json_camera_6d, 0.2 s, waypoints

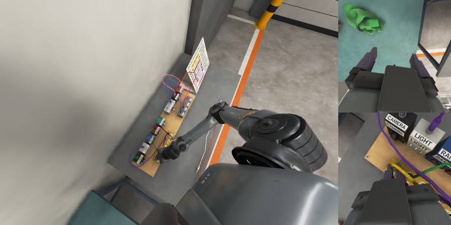R -91 334 834, -55 45 71, -28 -89 35, 13. L -447 737 519, 0 37 93, 71 -66 26, 94. Base. Head -45 68. Camera 976, 0 -37 -93
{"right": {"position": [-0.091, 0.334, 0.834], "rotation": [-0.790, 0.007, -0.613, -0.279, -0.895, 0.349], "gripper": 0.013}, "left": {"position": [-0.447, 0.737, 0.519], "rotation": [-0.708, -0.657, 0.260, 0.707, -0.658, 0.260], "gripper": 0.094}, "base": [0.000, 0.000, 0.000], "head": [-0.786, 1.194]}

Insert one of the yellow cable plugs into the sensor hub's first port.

{"right": {"position": [-0.091, 0.336, 0.839], "rotation": [-0.791, 0.008, -0.612, -0.279, -0.895, 0.348], "gripper": 0.000}, "left": {"position": [-0.447, 0.737, 0.518], "rotation": [-0.708, -0.657, 0.260, 0.707, -0.658, 0.260], "gripper": 0.094}, "base": [0.000, 0.000, 0.000], "head": [-0.786, 1.194]}
